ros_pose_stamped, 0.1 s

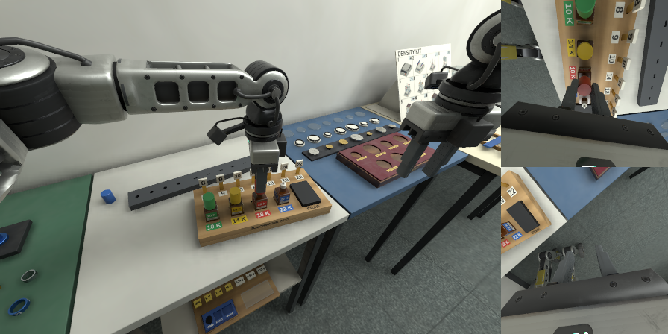R 400 -322 1002, 0 0 -100, 0 -100 0, 40. L 453 -37 931, 0 0 -100, 100 2 0, 24. Base. Camera 126 -3 1240, 78 -3 -63, -4 -100 0
right_pose: {position: {x: 0.4003, y: -0.3218, z: 1.0018}, orientation: {x: 1.000, y: 0.002, z: 0.000, w: 0.002}}
right_gripper: {position: 0.0402}
left_pose: {position: {x: 0.4525, y: -0.0375, z: 0.9312}, orientation: {x: -0.699, y: -0.715, z: 0.001, w: 0.001}}
left_gripper: {position: 0.0243}
base: {forward: 0.0000, left: 0.0000, turn_left: 0.000}

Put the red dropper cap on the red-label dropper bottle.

right_pose: {position: {x: 0.4003, y: -0.3216, z: 1.0020}, orientation: {x: 1.000, y: 0.002, z: 0.000, w: 0.002}}
left_pose: {position: {x: 0.4525, y: -0.0375, z: 0.9282}, orientation: {x: -0.699, y: -0.715, z: 0.001, w: 0.001}}
left_gripper: {position: 0.0202}
base: {forward: -0.0002, left: 0.0000, turn_left: 0.000}
